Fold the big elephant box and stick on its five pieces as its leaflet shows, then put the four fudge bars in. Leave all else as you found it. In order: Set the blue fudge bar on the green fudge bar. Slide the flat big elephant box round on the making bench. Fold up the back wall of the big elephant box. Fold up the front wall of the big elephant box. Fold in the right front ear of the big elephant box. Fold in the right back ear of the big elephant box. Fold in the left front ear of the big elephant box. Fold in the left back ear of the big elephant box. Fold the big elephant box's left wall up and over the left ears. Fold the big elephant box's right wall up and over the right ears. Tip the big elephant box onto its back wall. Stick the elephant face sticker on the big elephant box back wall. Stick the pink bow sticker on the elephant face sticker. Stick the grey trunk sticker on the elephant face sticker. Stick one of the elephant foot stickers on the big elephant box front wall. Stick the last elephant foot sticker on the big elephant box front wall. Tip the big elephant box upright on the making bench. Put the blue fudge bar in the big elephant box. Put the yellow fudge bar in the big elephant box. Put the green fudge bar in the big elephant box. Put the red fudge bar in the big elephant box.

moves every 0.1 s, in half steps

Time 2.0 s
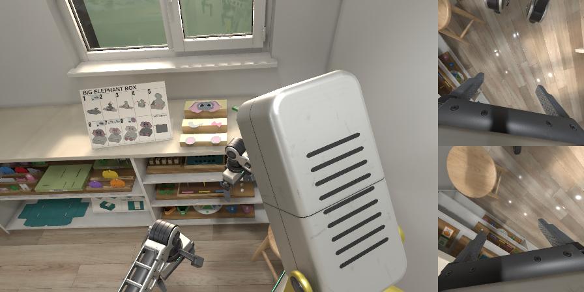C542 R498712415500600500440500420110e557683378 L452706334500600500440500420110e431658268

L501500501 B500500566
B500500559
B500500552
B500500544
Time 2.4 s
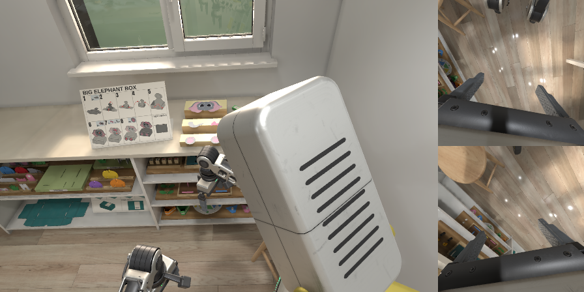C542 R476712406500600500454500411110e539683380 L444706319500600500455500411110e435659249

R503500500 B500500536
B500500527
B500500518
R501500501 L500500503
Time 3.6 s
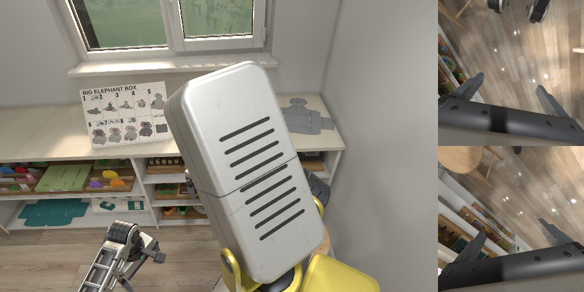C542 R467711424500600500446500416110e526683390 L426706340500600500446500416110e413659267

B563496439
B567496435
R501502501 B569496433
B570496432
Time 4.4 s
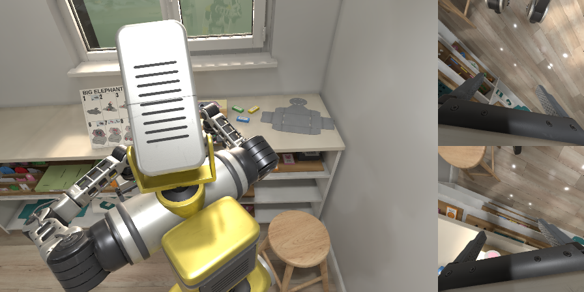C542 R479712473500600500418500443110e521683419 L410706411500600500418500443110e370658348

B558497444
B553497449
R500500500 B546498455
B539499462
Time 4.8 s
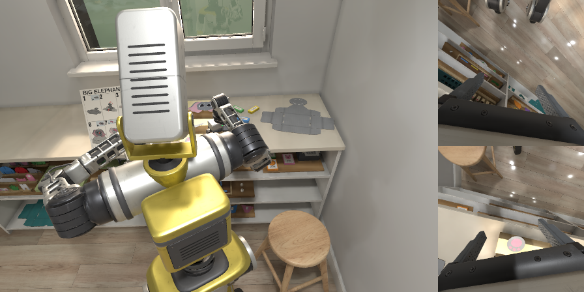C542 R489712490500600500410500456110e522683430 L411706439500600500410500456110e361658384

R499498499 L499500499 B530499471
B521499479
B512500488
R499498499 L500498497
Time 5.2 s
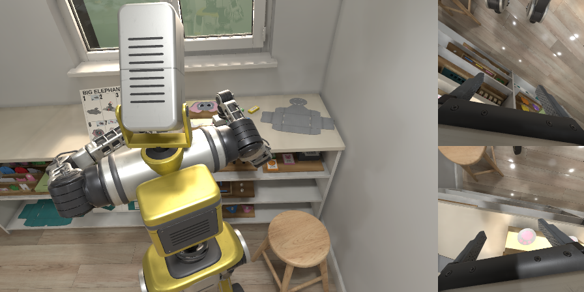C542 R493712495500600500408500461110e523683435 L412706449500600500408500461110e360659399

hold
hold
L500500500
hold
hold
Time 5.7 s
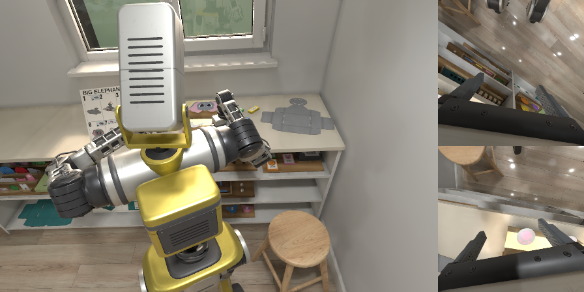C542 R492711495500600500408500461110e523683435 L412706448500600500408500461110e359659399

hold
B500500497
B500500485
B500500468
R503500500 B500500451
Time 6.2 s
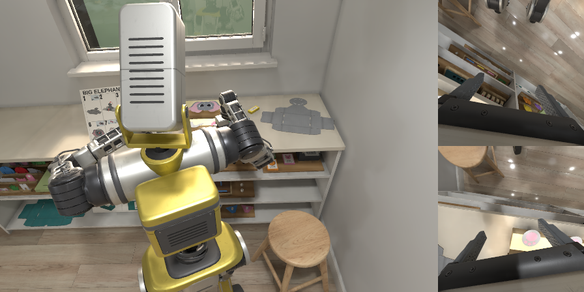C542 R496711494500600500407500463110e526683432 L414706449500600500407500463110e361659403

L503500500 B500500440
R503500500 L503500500 B500500437
L501500501 B500500443
B500500455
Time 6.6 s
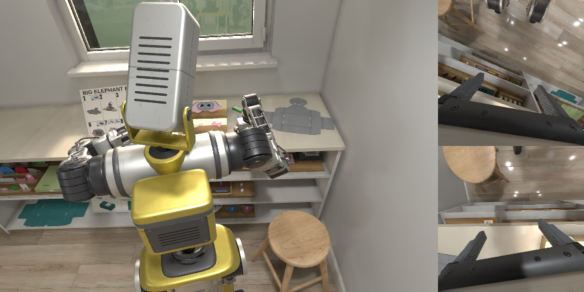C542 R522711484500600500402500482110e538683419 L433706456500600500402500482110e371659420

B500500473
R497500500 L499500499 B502500490
R496500502 L496500499 B510500500
B524500501
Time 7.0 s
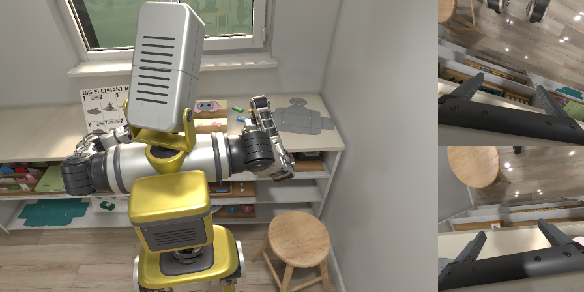C542 R528711481500600500401500487110e541683417 L438706458500600500401500487110e374659426

B539500500
L502502504 B550500500
B557500500
B562500499
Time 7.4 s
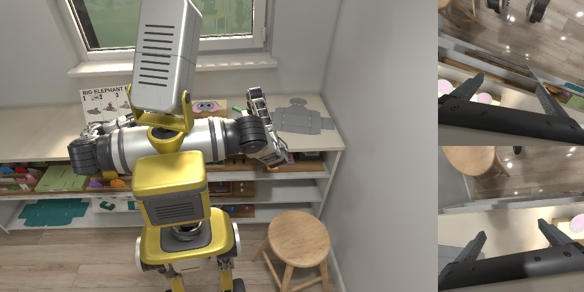C542 R525711502500600500401500487110e538683436 L435706478500600500401500487110e371659445

B562500499
B559500499
B552500499
B542500499
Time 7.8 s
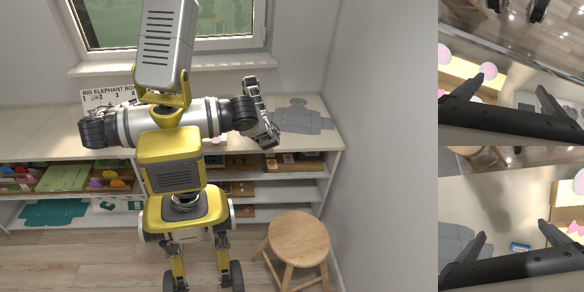C542 R522711525500600500401500487110e535683461 L432706501500600500401500487110e368659470

B529500500
R500498497 B514500500
B503500498
B499500492
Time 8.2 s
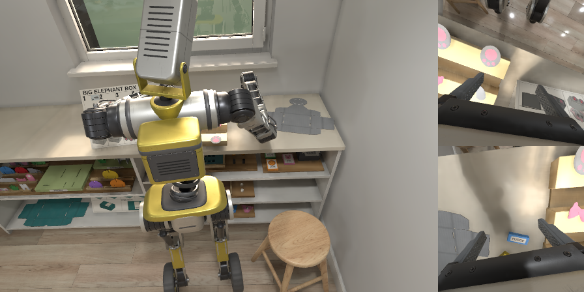C542 R521712535500600500401500487110e534683469 L431706512500600500401500487110e367659478

B499500485
B500500477
R501500499 B500500469
B501500461
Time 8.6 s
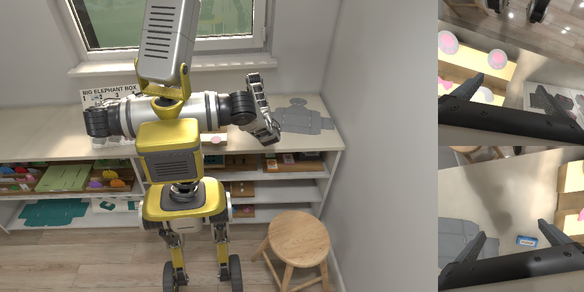C542 R528711530500600500400500494110e538683463 L437706512500600500400500493110e371659483

R503500500 B501500454
L501500501 B500500448
B500500442
B500500436
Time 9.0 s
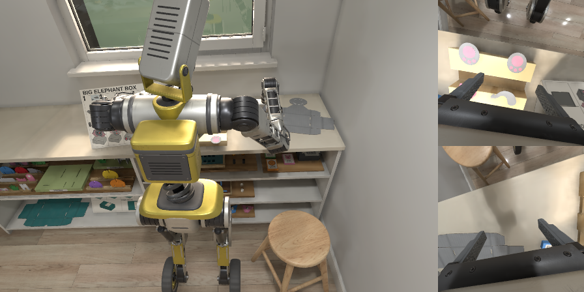C542 R546711517500600500400500509110e544683450 L453706513500600500400500509110e383659495

B500500431
R501500499 L501500499 B500500427
L501500499 B500500423
B500500420
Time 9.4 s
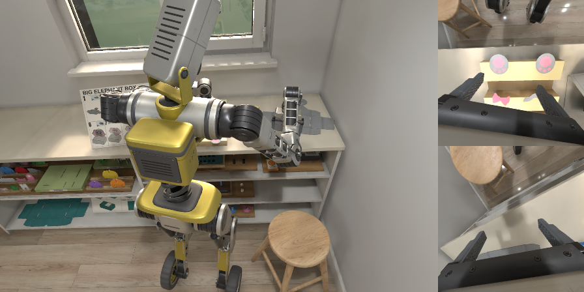C542 R563711497500600500404500527110e550683429 L471706511500600500404500527110e403659508

B500500418
B500500416
B500500415
B500500415
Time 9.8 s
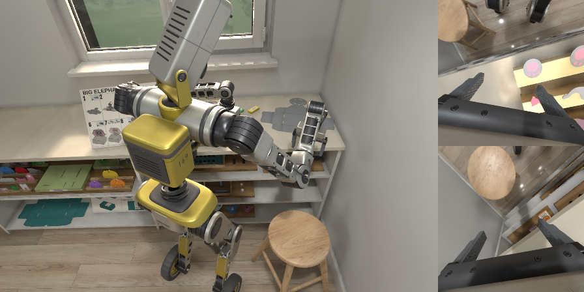C542 R583711463500600500415500553110e551683404 L498706502500600500415500552110e428659517

B500500415
B500500416
B500500419
B500500422
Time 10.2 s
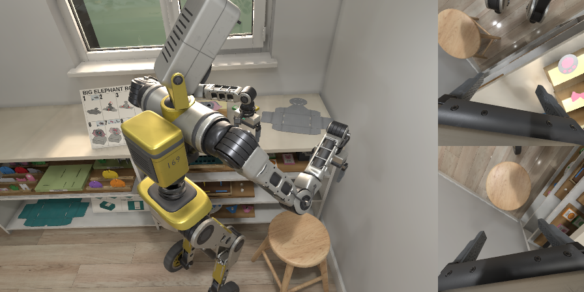C542 R591711429500600500431500572110e546683380 L519706488500600500430500572110e454659519

B500500425
B500500429
B500500434
B500500440
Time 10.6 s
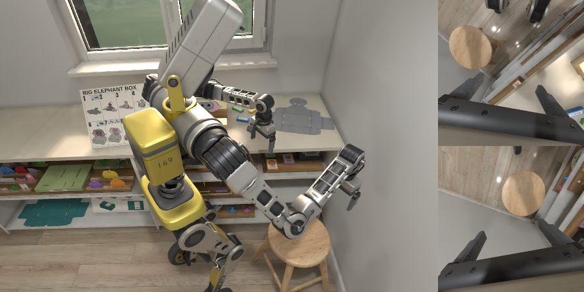C542 R592711403500600500445500584110e537683360 L532706474500600500445500584110e477659516

R499500501 B500500445
B500500452
B500500458
R501500501 L499500501 B500500466
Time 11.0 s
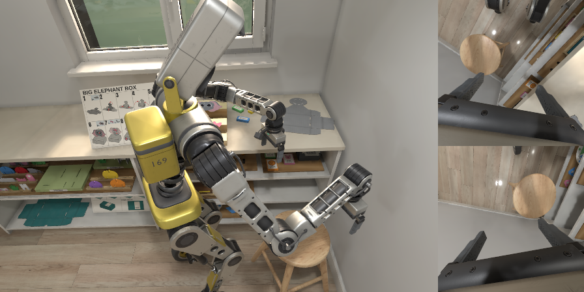C542 R588711379500600500460500592110e528683348 L541706459500600500460500592110e492659512

B500500473
B500500481
B500500488
R500500503 L500500503
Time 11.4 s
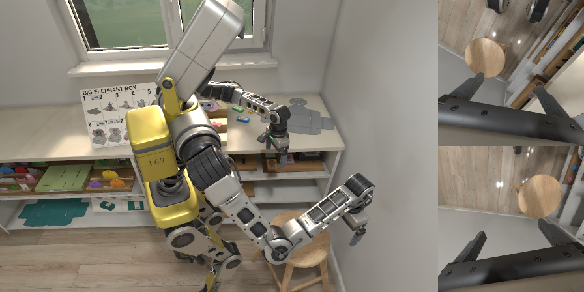C542 R586711371500600500466500594110e524683344 L544706454500600500466500594110e498659509

hold
hold
hold
R536512484482494475500 L525518529501504482500
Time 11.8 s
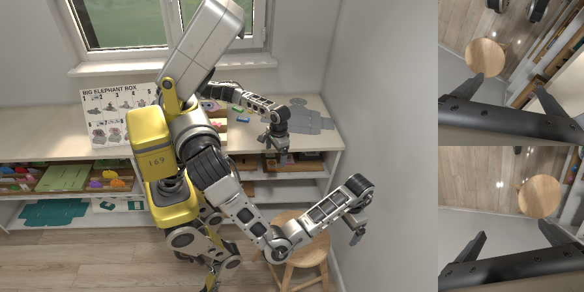C542 R586711371500600500466500594110e524683344 L544706454500600500466500594110e498659509

R574522473464486448500 L552534559503508465500
R594516481459474432500 L570538584507514452500
R598502500462464426500 L576528595509522443500
R590488532467452423500 L576510603516534436500
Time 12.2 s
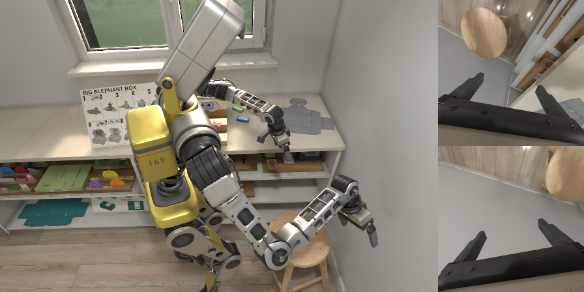C542 R601714367537591480461535585110e522683339 L555713467527596502474505597110e488660519

R578474566475442427500 L572492605524544433500e426486562
R556466598483434433500 L559472593531552434500e427478558
R532462622491430440500 L545458577537558436500
R504462634497430448500 L526450557542564443500
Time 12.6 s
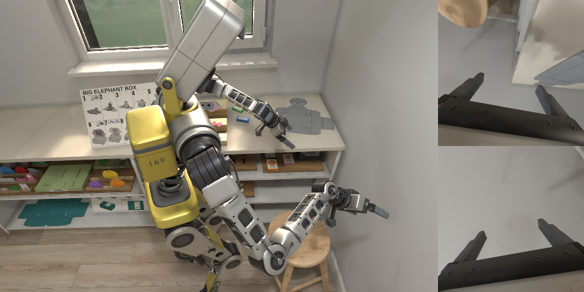C542 R616708386585552499457571556110e518684336 L570708490573569500513487598110e473656531

R484462638500432456500 L510446542545566449500
R466466637500434465500 L497446524548566454500
R451468635502436469500 L483452512551566457500
R438470628503438473500 L470458503552568461500
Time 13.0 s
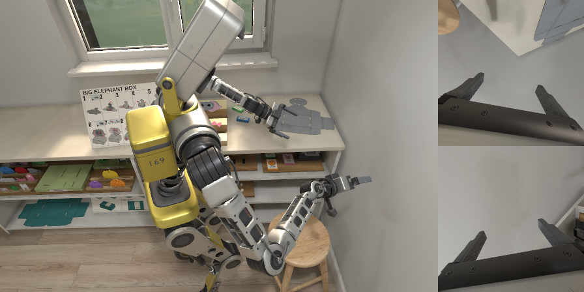C542 R611702411588531536456582537110e517684336 L570699496587546483542451576110e460650538

R428474622502438477500 L460468499554568465500
R421476615502440480500 L452476496555568470500
R415476609501440482500 L443486497557568474500
R405478603499440483500 L438496502559568478500
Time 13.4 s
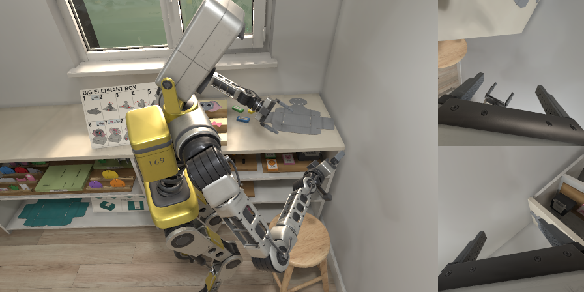C542 R596696437568517571458589519110e522682336 L561693495581538456551417524110e454640542

R399480597497440483500 L433506511560568482495
R392484591497440483500 L429514524560568485500
R387486584494440483500 L426520535562568489485
R381490575489438482500 L426522551563568493500
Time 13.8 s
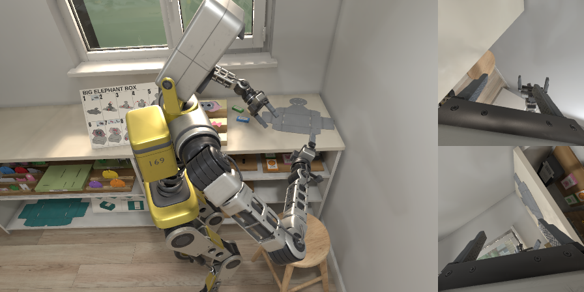C542 R574692457534512593465594500110e533674339 L546694499560552440536415462094e449632543

R378492570486436479500 L426522571565568497484
R375498561482434475500 L430518590565566503500
R371504555476432470500 L435508606565562506484
R376510543467430462500e572376599 L441496617564556510500
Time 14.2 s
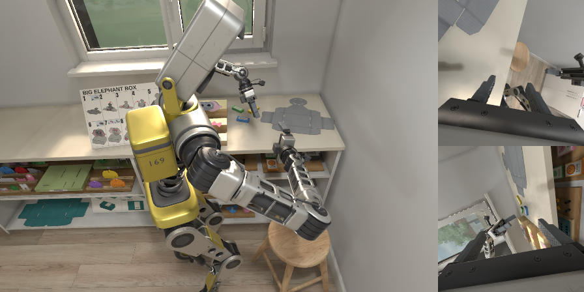C542 R544691472486523596491596475110e548657351 L529698518529583452499450413061e446627544

R388514536460432455500e559350622 L447484622559548513488
R418514527455440445500e534328637 L457470621553540516500
R448512520457452441500 L463462610547534517500
R479506511470470459500e485388595 L479470570530520512500
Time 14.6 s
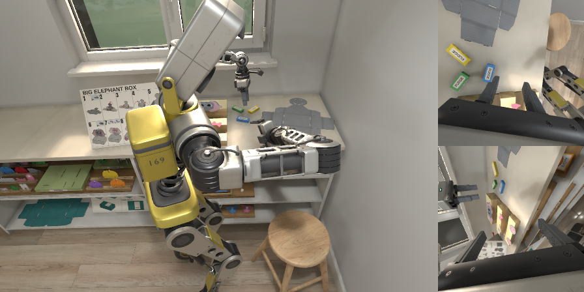C542 R527694478463555575535583456110e555624379 L520694541511597479476482405049e444623544

Re491468533 L494486527
Re502512491
Re506530481
R497498500500500500500e506538481 L500500497500500500500
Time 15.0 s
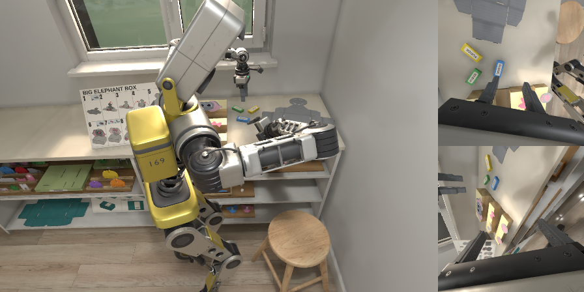C542 R526695479465566566549573453110e555622381 L518691547506599487471490405049e444622543

Re505540480 Le500498500
Re503546476
Re501552479
Re498558479
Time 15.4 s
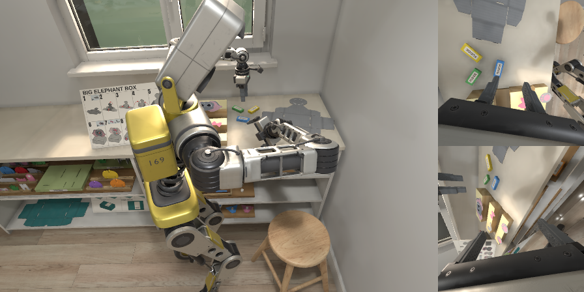C542 R525694479465567566549573452110e555631376 L518691547506599487471490405049e444621543

Re495562479
Re491566481
R503496506495496487500e492538503 L496492513506504503496
R511482518480488454500 L485472546519510509500
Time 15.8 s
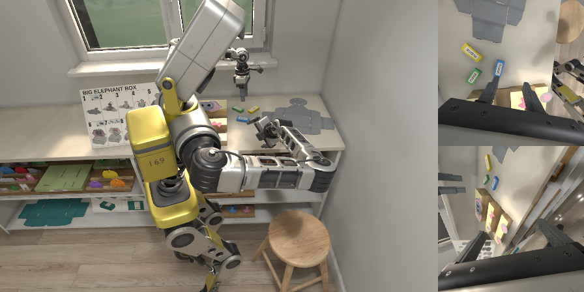C542 R526694479466569565552571452110e554643374 L517691548505599489470491405047e444622543

R521458533470486426500 L481464562525512512500
R533430544471494413500 L486478542516508506500
R539412547480504416500
R531400543491510427500
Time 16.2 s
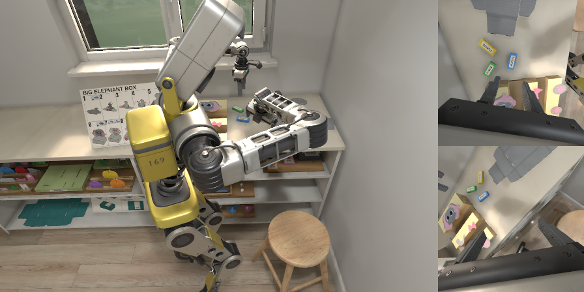C542 R532681488510587548581521446110e550617395 L515686556500600500465500406045e444620543

R520416532498510446500
R509454517500506473500
R503488506
hold
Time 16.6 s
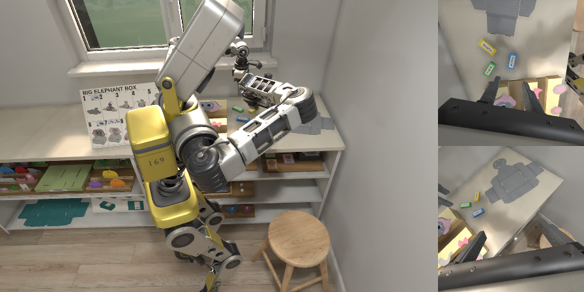C542 R534670492534582546581500441110e544607402 L515686556500600500465500406045e444620543

hold
hold
hold
R500506500 L500504500
R500516500e501520499 L500516500e500520500
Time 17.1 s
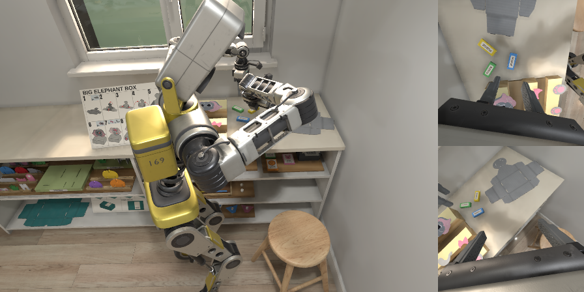C542 R534670492533582547581500442110e544607402 L515686556500600500465500406045e444620543

R500532500e501536499 L500532500e500536500
R500544500e500546500 L500544500e500546500
R500552500e501550501 L501552501e503546500
R500552500e501548501 L500552500e503544500
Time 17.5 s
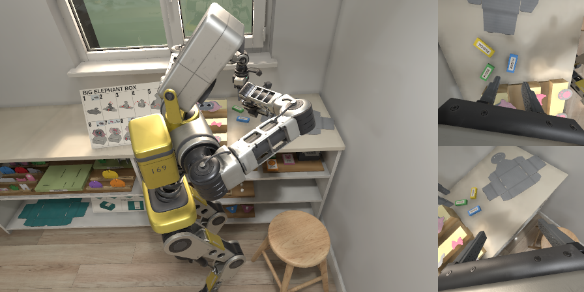C542 R534679492533582547581500442110e544616402 L515695556500600500465500406045e445629543

R500546500e499542501 L500546500e500540500
R500542500e500540500 L500542500e500542500
R500538500e500538500 L500536500e500540500
R500536500e500538500 L500536500e500538500
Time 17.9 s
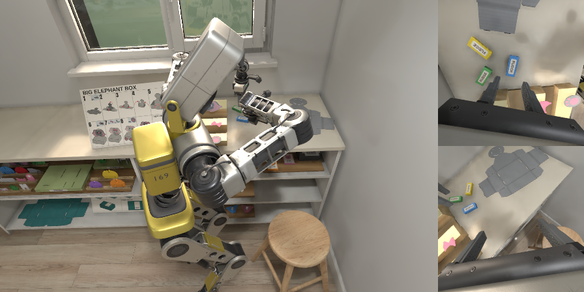C542 R534689492533582547581500442110e544625402 L515705556500600500465500406045e445638543

R500536500e500538500 L500538500e500538500
R500536500e500538500 L500538500e500538500
R500538500e500538500 L500536500e500538500
R500540500e500538500 L500538500e500538500
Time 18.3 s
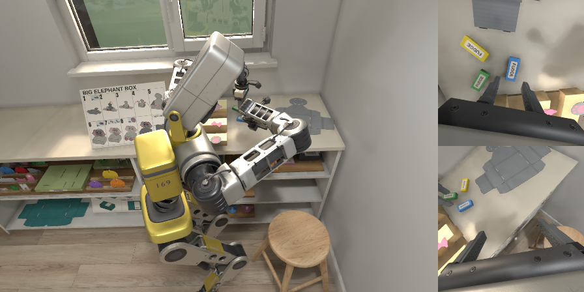C542 R534696492533582547581500442110e544633402 L515712556500600500465500406045e445646543

R500538500e500536500 L500538500e500538500
R500528500e499532499 L500530500e500534500
R500514500e500522497 L500514500e499526499
hold
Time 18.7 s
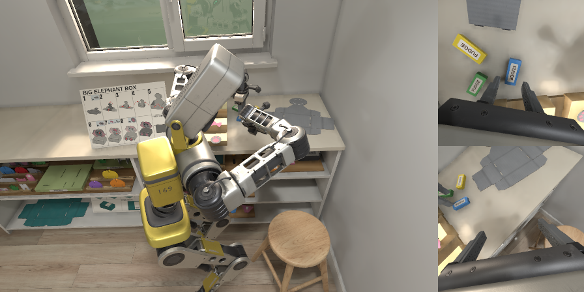C542 R534702492533582547581500442110e544640402 L515718556500600500465500406045e445653543

hold
hold
hold
L503516497
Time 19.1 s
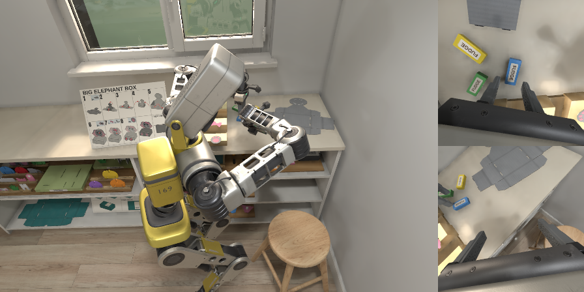C542 R534702492533582547581500442110e544640402 L515718556500600500465500406045e444653543

L507532495500498500500
L508544494
L507544495500498500500
L503540497
